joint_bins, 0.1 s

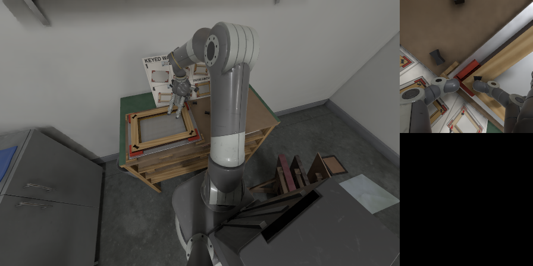R joints 32 29 28 97 -34 68 -141, 620 -105 56, 0 0 -100, -55 84 0, 24, tips 0 -25 158, 30 125 156, 0 22 160, -30 125 157. Torso joints 624. Base. Head -29 56. Camera 17 121 663, 48 -28 -83, -49 -87 0

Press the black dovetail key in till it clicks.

127 130 128 128 128 126 129 40 128 128 128 128 128 128 128 128 128 128 128 128 128 128 128 128 128 128
